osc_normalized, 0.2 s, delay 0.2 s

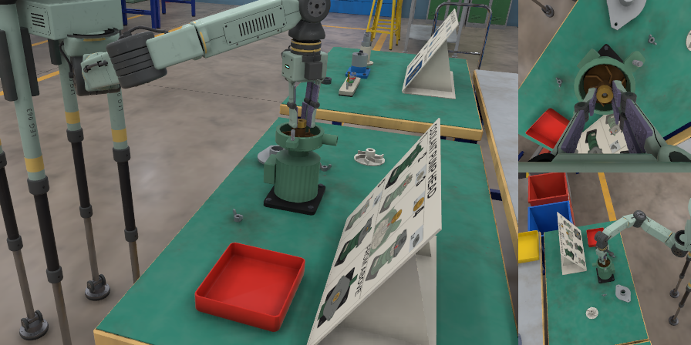R 751 160 204, 0 0 -100, 43 90 0, 25. Base. Camera 1318 -735 585, -54 71 -44, 79 62 3

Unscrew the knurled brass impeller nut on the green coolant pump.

[-0.004, 0.001, 0.001, 0.001, 0.003, 0.611, 0.72, 0.000, 0.000, 0.000]
